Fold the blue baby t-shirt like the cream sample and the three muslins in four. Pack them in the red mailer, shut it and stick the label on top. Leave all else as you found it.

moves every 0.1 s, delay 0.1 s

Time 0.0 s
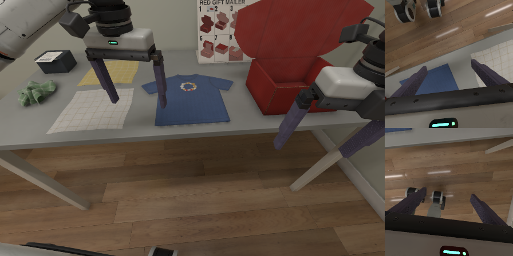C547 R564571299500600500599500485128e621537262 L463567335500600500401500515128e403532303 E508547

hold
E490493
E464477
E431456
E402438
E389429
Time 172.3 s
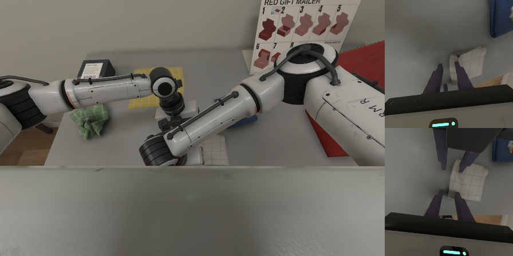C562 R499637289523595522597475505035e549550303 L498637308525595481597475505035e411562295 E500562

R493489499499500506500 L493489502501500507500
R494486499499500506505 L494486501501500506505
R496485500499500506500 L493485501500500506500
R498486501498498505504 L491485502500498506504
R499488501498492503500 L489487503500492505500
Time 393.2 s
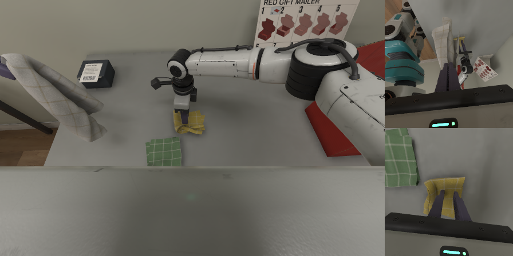C562 R492640335500600495508505600025e554549304 L419551306571571504495500600002e361531235 E500562

hold
R500503500500500500509
R500503498
R500503496500500500510
R500503494
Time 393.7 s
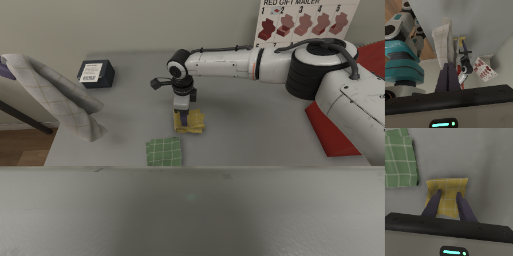C562 R491640334500600496508504600052e555548304 L419551306571571503495500600002e361531235 E500562

R501503495499500500509
R500503493
R500503495
R501503495
hold
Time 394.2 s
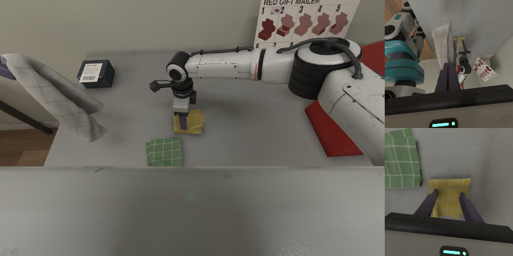C562 R491640332500600496508504600062e555548304 L419551306571571503495500600002e361531235 E500562

R501503498
hold
R501503498499500500509
R501503496
R501503494499500500517
R500503494
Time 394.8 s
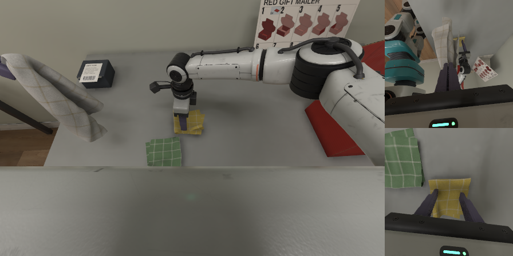C562 R491640331500600496508504600063e556548304 L419551306571571503495500600002e361531235 E500562

R501503495499500500514
R501503494
R501503494
R500502493
R500502493
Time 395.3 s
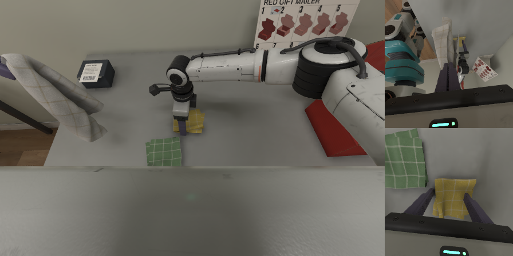C562 R491640329499600497508503600088e557548304 L419551306571571503495500600002e361531235 E500562

R501498495
R501495497
R500492499
R500491500499502500497
R500491500500508499500
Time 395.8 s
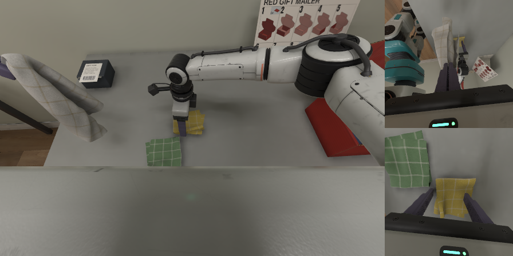C562 R491637327500600495509505600088e558547305 L419551306571571503495500600002e361531235 E500562

R501491500500513499490
R500491500501516500500e504493501
R500491501501517500500e504492501
R500491501501517500500e503493501
R500492500501517499496
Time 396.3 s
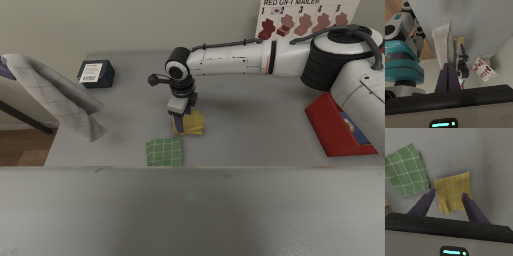C562 R491633327499600497534503594078e559544305 L419551306571571503495500600002e361531235 E500562

R500491501501517499500
R500491501500517500497
R501491501500517500500
R501492501501517500496
R501492501501517499500
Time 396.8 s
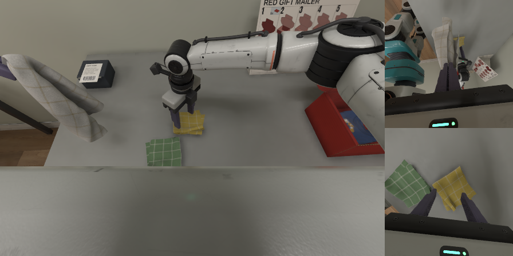C562 R491628327499600498563502578067e561542305 L419551306571571503495500600002e361531234 E500562

R501492501501517499497
R500492501501516500500e501492501
R500492502501515500500
R500495501500510500500
hold
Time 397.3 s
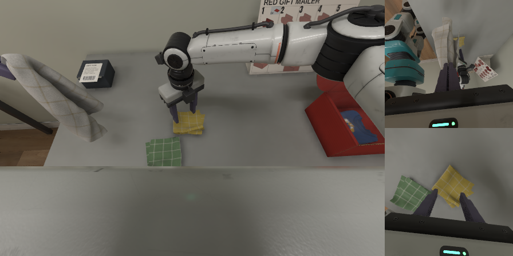C562 R492623328500600501583500556064e561538306 L419551306571571503495500600002e361531235 E500562

hold
R500506502500505500503
R499512504500511500495
R499514505500514500500
R500513505500514500490
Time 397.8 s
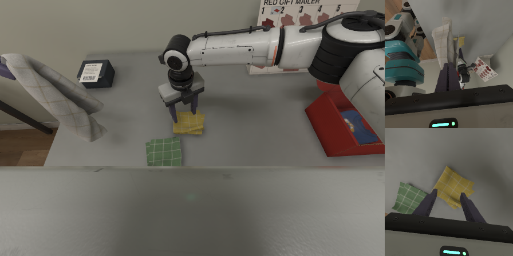C562 R491627329500600500589500545065e561540306 L419551306571571503495500600002e361531235 E500562

R500512504500514500500
R499512503500514500500
R499511502500513500500
R500510503501513500495
R500510502501514500500
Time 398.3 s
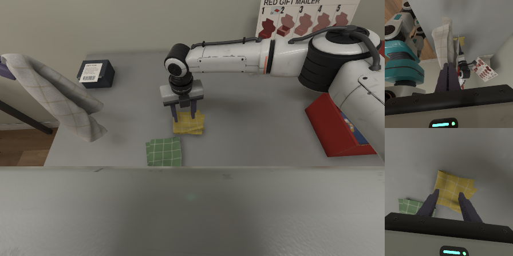C562 R491633331500600500598500521052e559544305 L419551306571571503495500600002e361531235 E500562

R500509501500513500500e498503499
R500508501500508500500e499502499
R500508500e499503499
R500508499e499504499
R499507500e499504499
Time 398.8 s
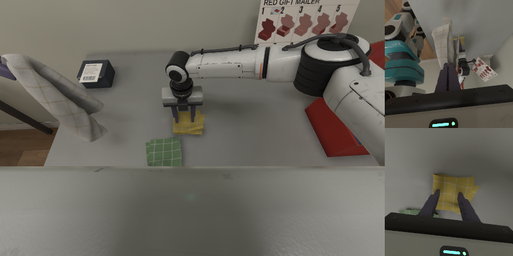C562 R491638332500600500600500506052e557547304 L419551306571571503495500600002e361531234 E500562

R499507500e499503499
R500506500
R500504500
R500503500
R500503500
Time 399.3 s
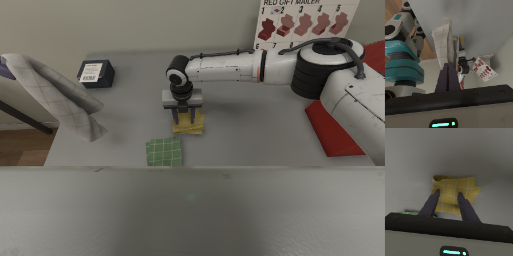C562 R491640332500600501600500506051e557548304 L419551306571571503495500600002e361531235 E500562

R501504500500500500494
R502504500
R503503500500500500490
R503503500
R502503500500500500493
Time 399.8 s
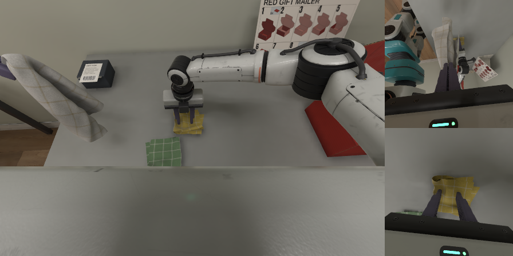C562 R491641332499600501600501506042e558548304 L419551306571571503495500600002e361531235 E500562

R503503500
R503503500500500500495
R504503500
R504503500500500500494
R504503500
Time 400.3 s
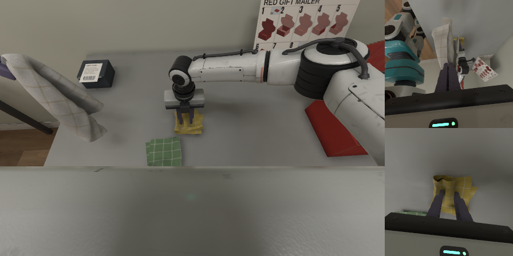C562 R493641332500600501600500506025e558548304 L419551306571571503495500600002e361531235 E500562

R504503500499500500495
R504503501
R504503500500500500495
R504503500
R504503500500500499495
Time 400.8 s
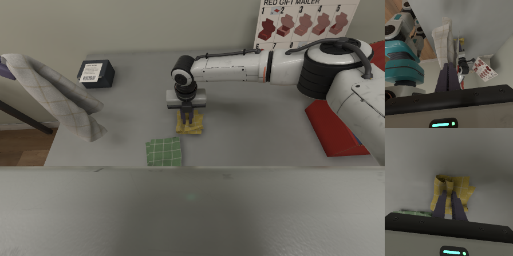C562 R494641332499600501600501506014e560548304 L419551306571571503495500600002e361531235 E500562

R504503500
R504503500500500500494
R505503500
R505503501500501500495
R504503501500501499495
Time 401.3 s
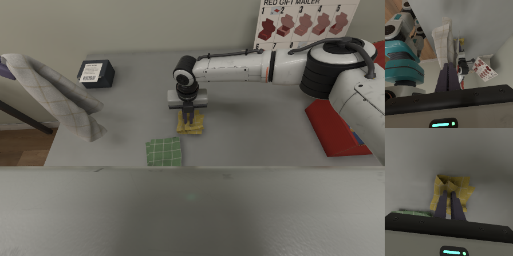C562 R495641332499600501600501506010e561548304 L419551306571571503495500600002e361531235 E500562

R504503500500500499495
hold
hold
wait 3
R502503500499500500514
R502503500499500500504
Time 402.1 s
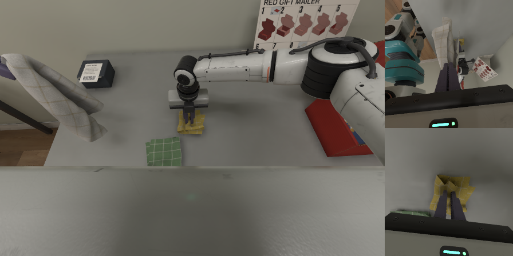C562 R496641332499600501600500506010e562548304 L419551306571571503495500600002e361531235 E500562

hold
hold
hold
hold
hold
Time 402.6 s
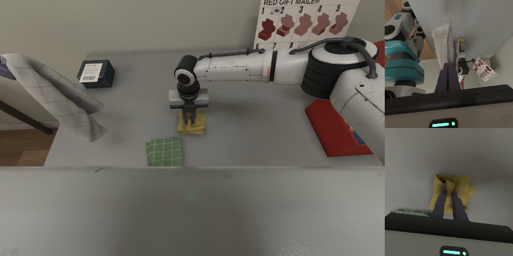C562 R496641332500600500600500506015e562548304 L419551306571571503495500600002e361531235 E500562

hold
R500503500500500500506
R498503500
R497503500500500500513
R497503500
R497503500500500500507
R496503499
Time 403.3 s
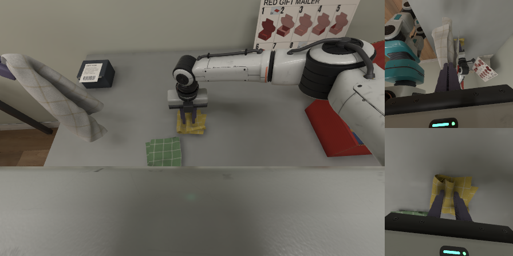C562 R495641332500600500600500506027e561548304 L419551306571571503495500600002e361531235 E500562

R496503499500500500506
R495503499
R495503499500500500507
R495503499
R496503499500500500507
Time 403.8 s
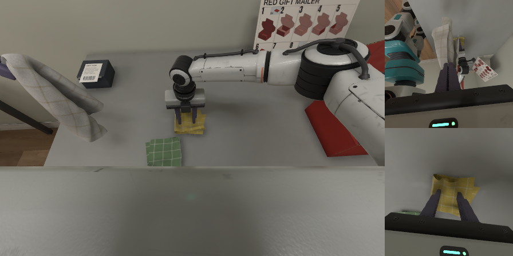C562 R493641332500600501600500506047e558549304 L419551306571571503495500600002e361531235 E500562

R496503499
R496503499
R496503499
R496501499
R497497499
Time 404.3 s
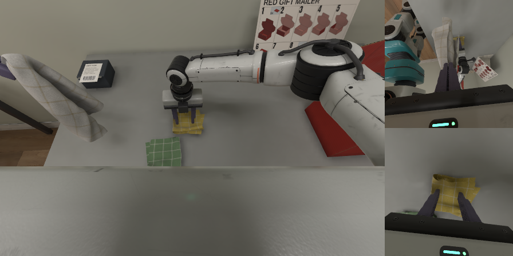C562 R491641332500600501600500506053e557549304 L419551306571571503495500600002e361531235 E500562

R498493499
R499491500
R499491500500496501500
R498492500500489500500
R498493500500484500500e497492502
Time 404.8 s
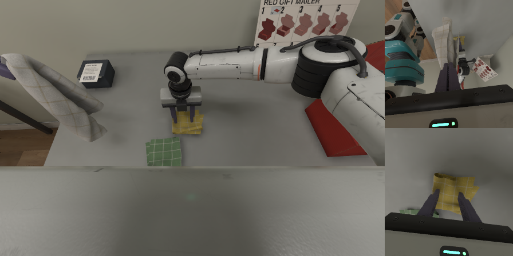C562 R490637332500600501599500511054e557547304 L419551306571571503495500600002e361531235 E500562

R498493500500482500500
R498493500500482500500
R498493500500483500500
R498493500500483500500
R498493500500482500500
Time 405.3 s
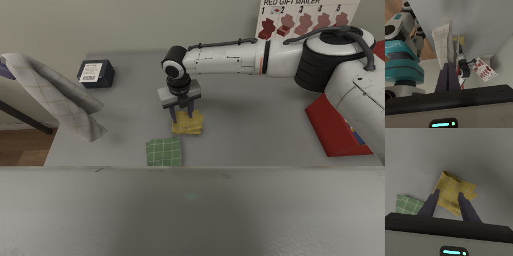C562 R489633332499600501591500542054e556544305 L419551306571571503495500600002e361531235 E500562

R498494500500482499500
R498494500500483499500
R497494500500483500500
R497495500500482500500
R497495499500482500500
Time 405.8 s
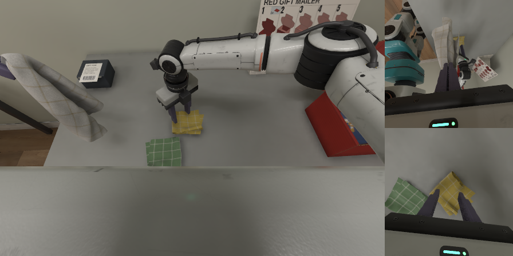C562 R488630332500600501574500568054e556543305 L419551306571571503495500600002e361531235 E500562

R497495499500482500500e496495501
R497496500500483500500e498496500
R497497500500483500500e498497500
R498498500500486500500
R499499500
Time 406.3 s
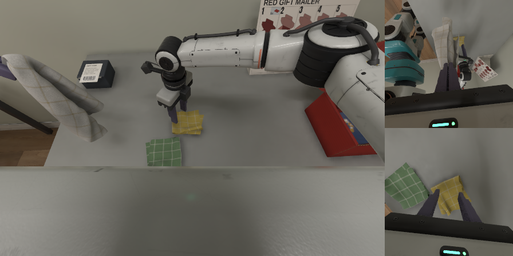C562 R486627331499600501544500590054e554541305 L419551306571571503495500600002e361531235 E500562

hold
hold
R497505500500493500500
R494509499500486500504
R493511499500484500500
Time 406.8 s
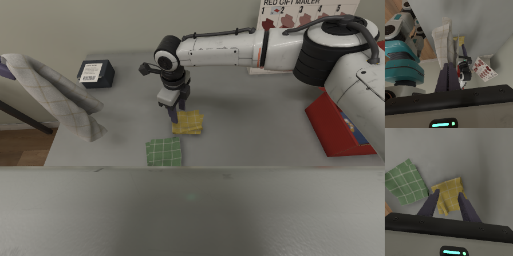C562 R485629331499600501535500594054e553542305 L419551306571571503495500600002e361531235 E500562

R494511500500484500500
R494511500500484500497
R495510500500484500500
R497509499500484500500
R498508499500486500500
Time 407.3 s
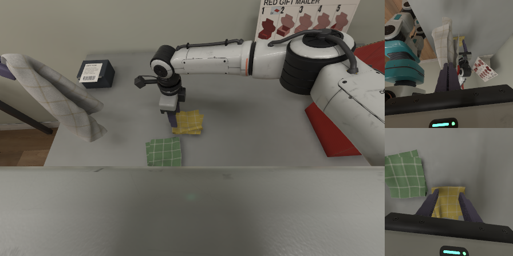C562 R482634331500600500505500600057e549546304 L419551306571571503495500600002e361531235 E500562

R499508500501491500500
R500509501
R500508500500500500500e498502499
R500507500e498502499
R500506500e497502500
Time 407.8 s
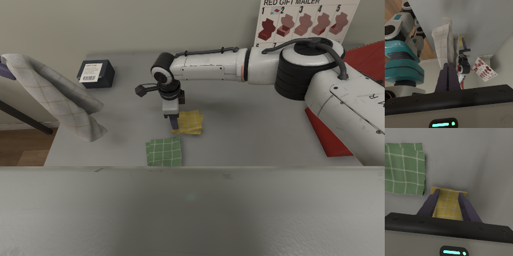C562 R481638331500600500494500600055e548548303 L419551306571571503495500600002e361531234 E500562

R500506500
R500505501
R500504500
R500504500
hold
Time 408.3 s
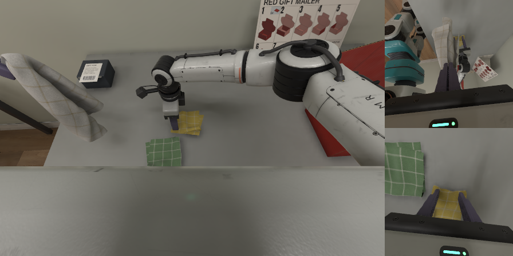C562 R481640331499600500494500600055e547548303 L419551306571571503495500600002e361531235 E500562

R501504500500500500494
hold
hold
hold
hold
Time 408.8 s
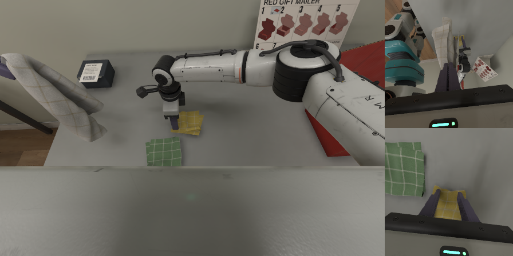C562 R481640331499600500494500600049e547549303 L419551306571571503495500600002e361531235 E500562

hold
R500504501501500499494
hold
R501504500501500500500
hold
R501504501501500500494
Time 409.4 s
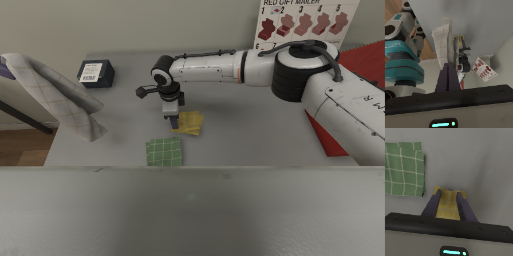C562 R481640331500600500494500600044e547549303 L419551306571571504495500600002e361531235 E500562

hold
hold
hold
R501504501501500500494
hold
hold
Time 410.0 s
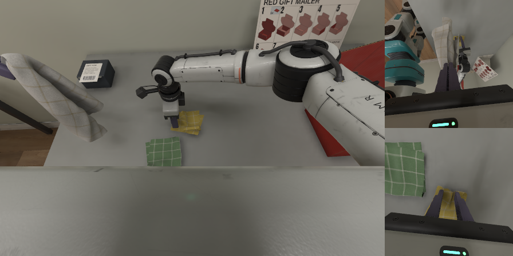C562 R481640331499600500494500600032e547549303 L419551306571571504495500600002e361531235 E500562

hold
R501504501501500499494
hold
hold
hold
R501504501500501500494
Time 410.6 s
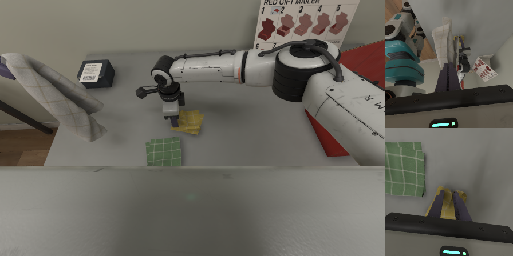C562 R481640331500600500494500600027e547548303 L419551306571571504495500600002e361531235 E500562

hold
R501504501501500500500
hold
R501504501501500500494
hold
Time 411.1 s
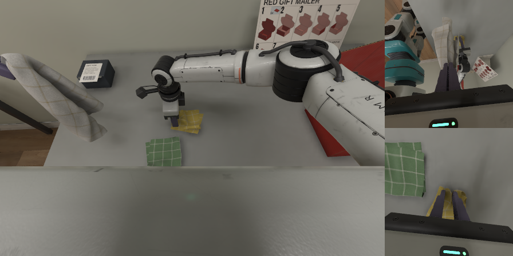C562 R481640331499600500494500600016e547549303 L419551306571571504495500600002e361531235 E500562

hold
hold
R501504501500500500494
hold
hold
R501504501501500499500
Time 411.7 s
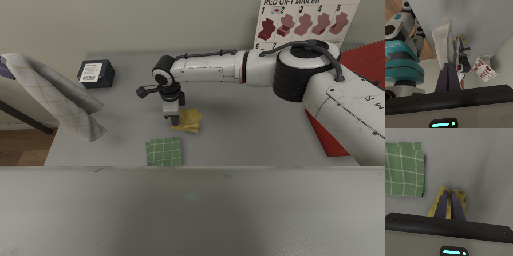C562 R481640331499600500494500600010e547549303 L419551306571571503495500600002e361531235 E500562

R501504501501500499497
hold
hold
hold
R501504499500500500495
hold
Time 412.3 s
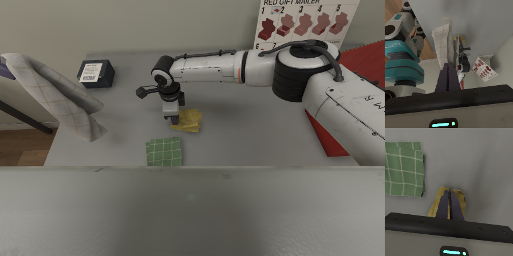C562 R481640331500600501494499600002e547549303 L419551306571571503495500600002e361531235 E500562

R501504499
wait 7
R501504499500500499514
R501504499500500499507
hold
hold
